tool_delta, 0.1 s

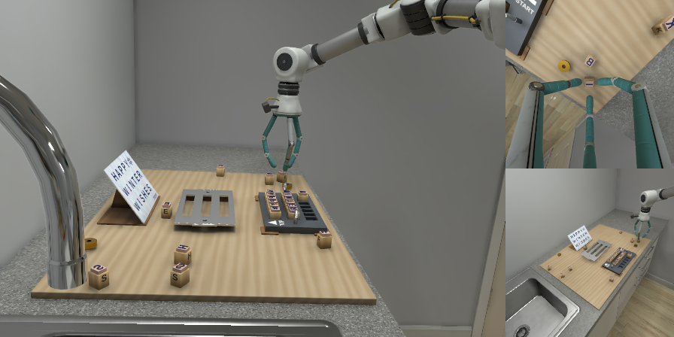R 103 298 1227, 0 100 0, -20 0 98, 37, tips 0 -25 199, 21 12 199, -21 12 199. Base. Camera 360, 1 25 97, 100 -5 0

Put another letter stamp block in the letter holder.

R499499515500500500501t500500500i500500500m500500500 B500500500
